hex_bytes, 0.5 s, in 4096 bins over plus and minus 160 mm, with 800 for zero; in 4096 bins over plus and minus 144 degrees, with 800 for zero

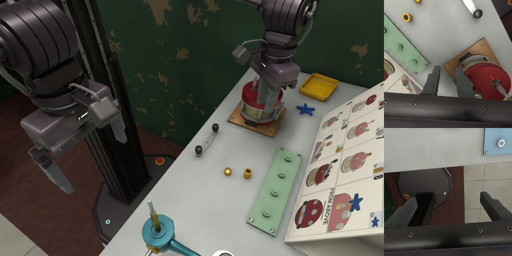R -172 312 250, 0 100 0, -51 0 -86, 110. L 166 363 452, 0 100 -1, -29 1 96, 26. Base. Camera 489, -2 70 72, 100 3 0

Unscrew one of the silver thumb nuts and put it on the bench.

8008008008008008000006AA9FB8257F8803AC6C2B800800800
